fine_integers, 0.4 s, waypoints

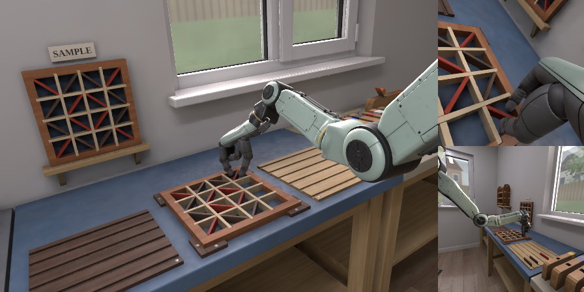R 612 -425 26, 2 2 -100, 100 -4 2, 5, tips 19 39 148, 21 72 149, 8 53 77, -14 51 69. Base. Camera 318 378 449, 36 -86 -37, -93 -36 -9
61212,-42478,2647,22657,21722,467,470,1892,3878,14833,2126,7220,14938,834,5295,7738,-1412,5066,6925,0,0,0

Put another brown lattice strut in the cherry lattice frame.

58995,-43539,5133,22656,21717,469,424,1957,3826,14833,2126,7320,15038,837,5200,8630,-1389,4853,7870,33,2,14
